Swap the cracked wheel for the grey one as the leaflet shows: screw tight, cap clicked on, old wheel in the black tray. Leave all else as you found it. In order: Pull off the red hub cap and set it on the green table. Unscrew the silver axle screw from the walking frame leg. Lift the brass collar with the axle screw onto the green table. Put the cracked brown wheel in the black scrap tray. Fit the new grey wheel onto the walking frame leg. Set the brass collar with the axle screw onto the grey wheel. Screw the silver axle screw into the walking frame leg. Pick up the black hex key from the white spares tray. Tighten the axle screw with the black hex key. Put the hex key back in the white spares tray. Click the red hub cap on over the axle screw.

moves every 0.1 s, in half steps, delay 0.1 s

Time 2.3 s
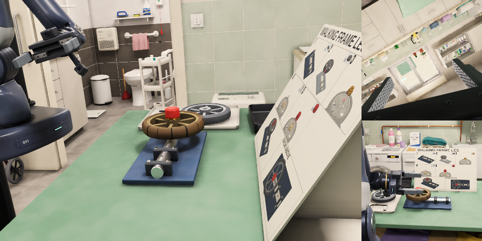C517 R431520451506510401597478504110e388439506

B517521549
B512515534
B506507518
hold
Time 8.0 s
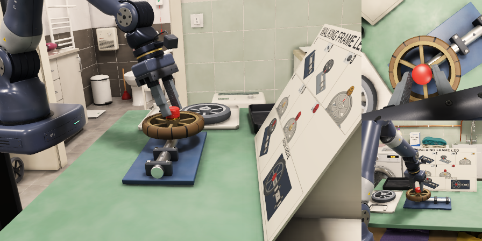C517 R495556445531593483451500413033e418450487

R499500501
hold
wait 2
R499488501
R499478501
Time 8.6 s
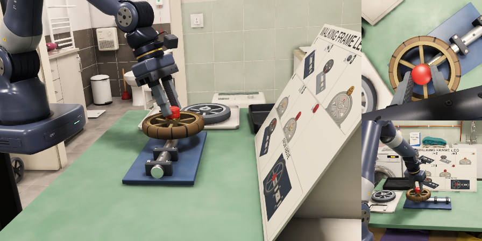C517 R495556445531593483451500413033e418449488

R500472500
R499472501
R493474501
R481478504
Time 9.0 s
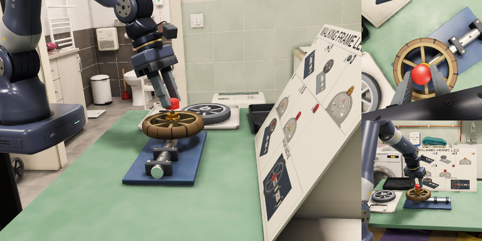C517 R495550446531593483451500413033e415448489

R460484510500502500500
R437492517
R416498524500504500500
R404508526500506500500
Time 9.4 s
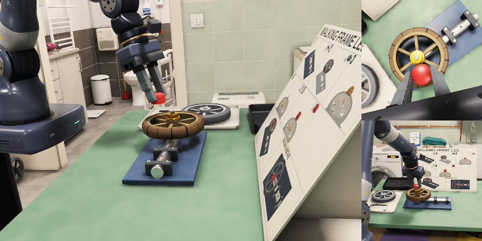C517 R482548449531593482450501414033e405443494

R417536522
R439568516499504501500
R467590509
R490592504
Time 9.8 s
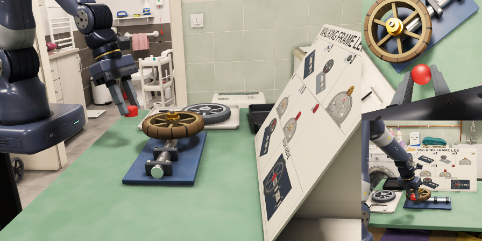C517 R469561453531593481447500415033e404443493

R497576500
R500554500
R499538501
R499526501
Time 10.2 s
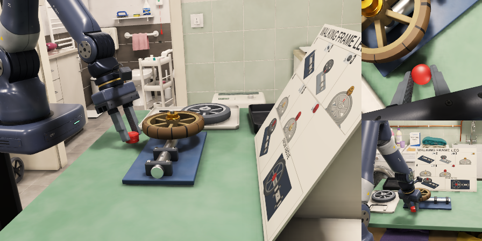C517 R469575453530593481447500415033e414448487

R497514500
hold
hold
R499502499501500501519
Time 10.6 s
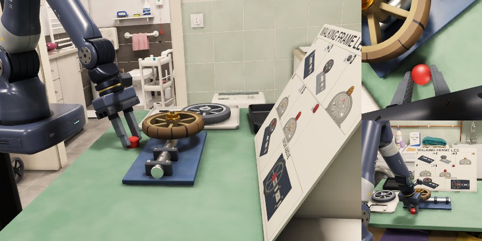C517 R469576453531593481447500415033e415448486

hold
R500502500500500500500
hold
R497494500
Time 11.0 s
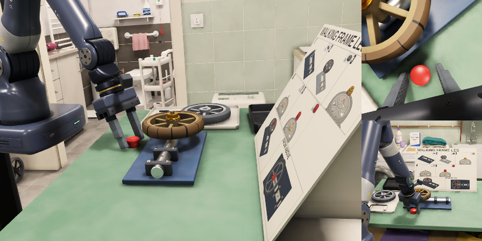C517 R469577453531593481447500415052e416449486

R497476500
R499458499501508501500
R499452499508534503500
R494454500517562506500
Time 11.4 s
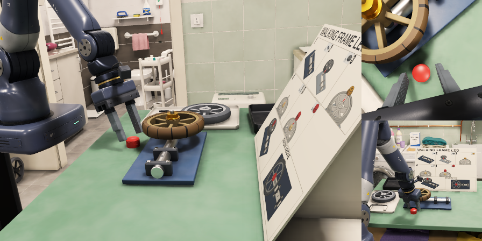C517 R469569453528594481438502421052e410445490

R494454500521580508500
R494454500522586509500
R496454501524588511500
R499456501522588509500
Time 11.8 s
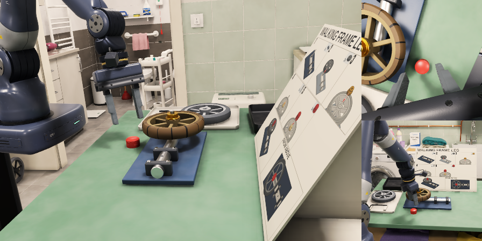C517 R467560453510598486404506473052e408444492

R504460502522590509500
R511468500524590508472
R523476495517588506500
R533480491508590503500
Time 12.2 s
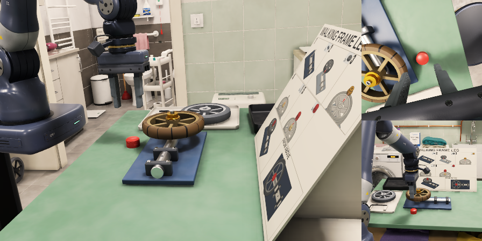C517 R470552453500600499408500540037e411446489

R544488489501592501500
R550498486499592501500
R557504482497592500500
R560506480497594500500
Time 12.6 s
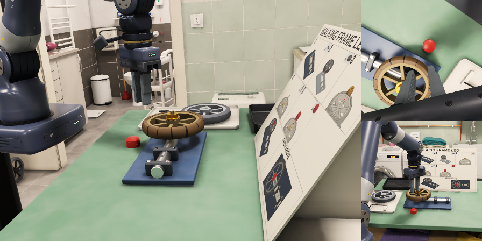C517 R481551450499600501455499589024e418450486

R559508481499590501500
R556508484499584501500
R543506488497566500500
R529502490499546499500
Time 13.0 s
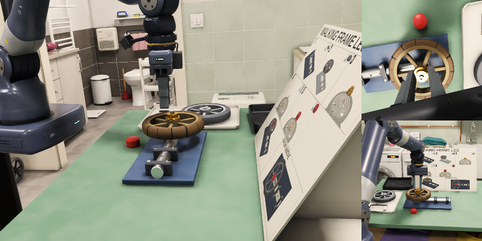C517 R493553446499600501515500599024e427456482

R514500495499524499500
hold
hold
hold
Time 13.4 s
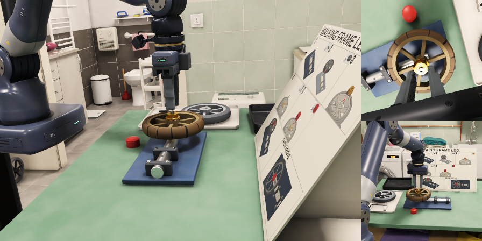C517 R495553445500600500525500597024e429458482

R494506500500500500493
R494512500
R496514498
R497512500
R499508501
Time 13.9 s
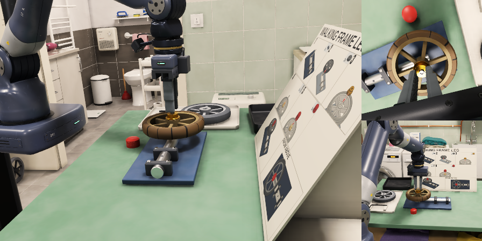C517 R495556445500600500525500597017e429458481

R499502501
hold
R497498500500500500483
hold
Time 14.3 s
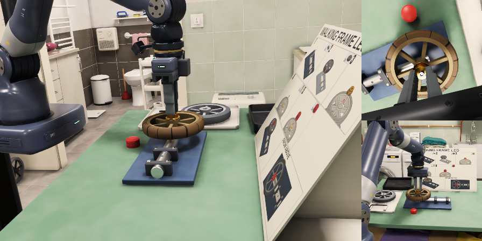C517 R495557445500600500525500597016e429458481

hold
hold
R497498500499496499500
R497498500501482499500
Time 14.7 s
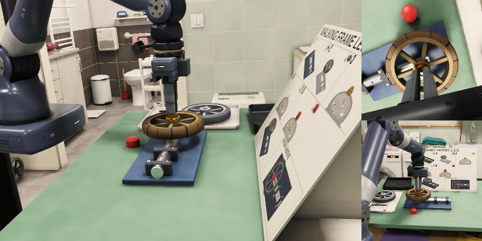C517 R495557445500600500524500597008e429458481

R497498500501462499500
R499498499501432499500
R499498501501408499500
R499498501501396499500
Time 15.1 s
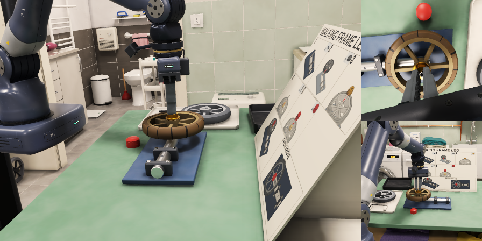C517 R495557445500600500477500597008e429458481

R499498501501394499500
R499498501501392499500
R499498501501392499500
R499498501503392500500
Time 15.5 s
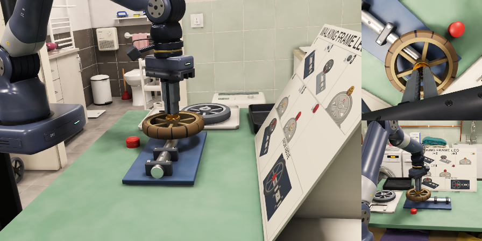C517 R495556445500600500414500551008e429458481

R499498501503394500500
R497498503504394499500
R497498503503394497500
R497498503501394499500
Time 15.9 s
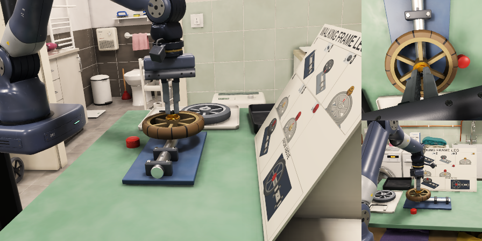C517 R495556445500600500404500473008e429458481

R496498501503394500500
R496498501503392500500
R496498501501394499500
R496498501501394499500
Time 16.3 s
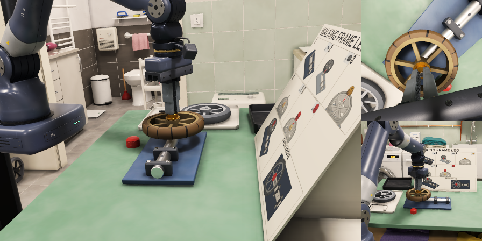C517 R495556445501600500452500412008e429458481

R496498501503392500500
R496498501501394501500
R496498501500394500500
R496498501501394499500
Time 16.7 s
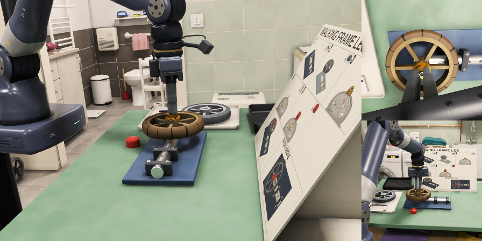C517 R495556445500600500530500405008e429458482

R494498500503392500500
R496498498503394500500
R496498498501394499500
R496498498501392499500
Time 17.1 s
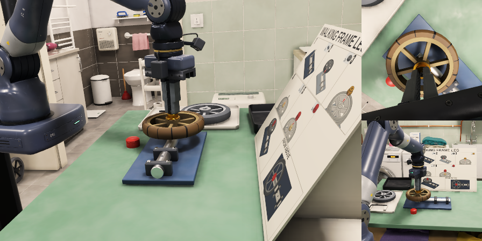C517 R495556446500600501590500457008e429458481

R496498498500394500500
R496498498500394500500
R497498500501394499500
R497498500501394499500
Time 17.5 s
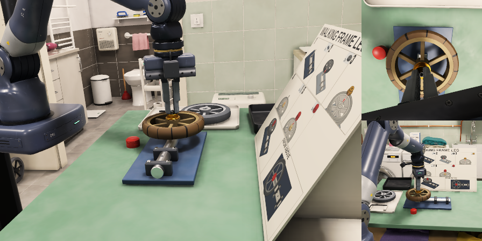C517 R495556446500600500594500535008e429458481

R497498500501402499500
R497500500501438499500
hold
hold
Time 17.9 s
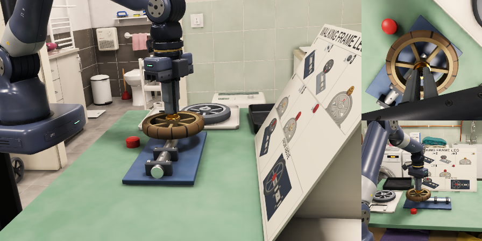C517 R495556445500600500567500574008e429458481

R497500500500500500500
R497500500500502500510
R499500499500518500509
R499498499500538500500
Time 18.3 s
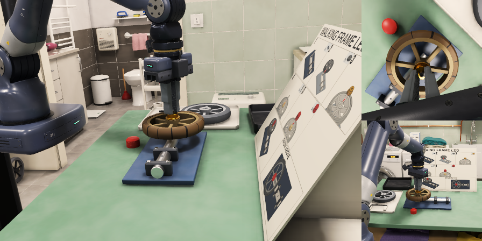C517 R495557445500600500572500570017e429458481

R499498501499568501500
R499498501499594501500
R499498501499604501500
R497498500497606500500
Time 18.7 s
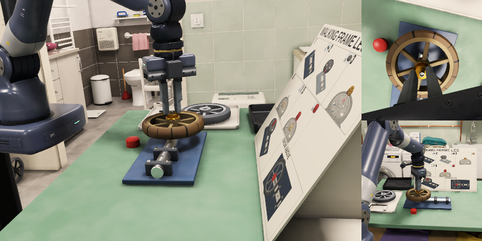C517 R495556445500600501599500514017e429458481

R497498500497606500500
R499498499499606501500
R500498500499606501500
R499500501499608501500
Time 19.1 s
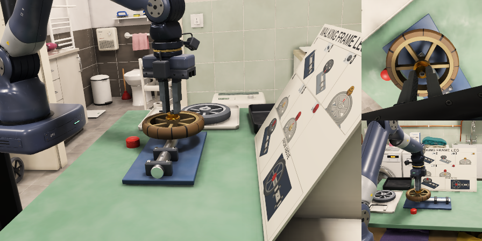C517 R495556445500600500579500439017e429458481

R497500500499608501500
R497498500499606501500
R497498500499606501500
R499498501499608501500
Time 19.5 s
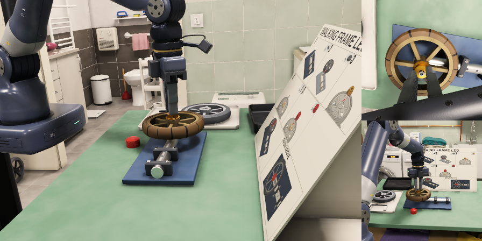C517 R495556445500600500510500401017e429458481

R500500500499606501500
R500498500499606501500
R497498500497606500500
R497498500497608500500
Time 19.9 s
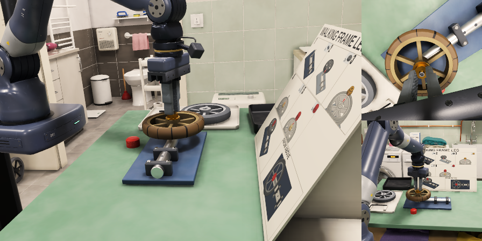C517 R495556445500600500436500424017e429458481

R499498501500608500500
R499500501500606500500
R497500500499606501500
R497498500499608501500
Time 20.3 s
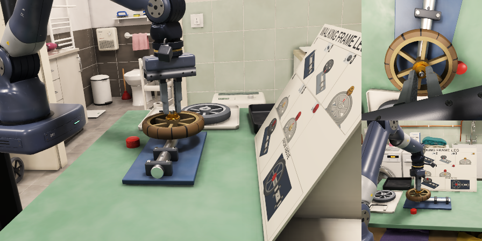C517 R495556445500600500400500494017e429458481

R497498500499608501500
R497498500499608501500
R500498500499606501500
R500498500497606500500
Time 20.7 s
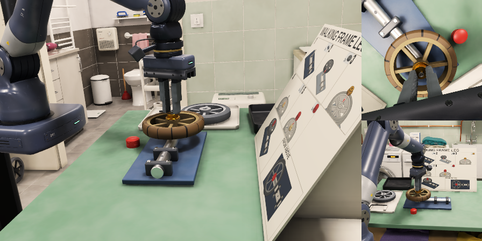C517 R495556445500600501427499568017e429458481

R497500500497606500500
R497500500499606501500
R499498501499606501500
R499498501499598501483
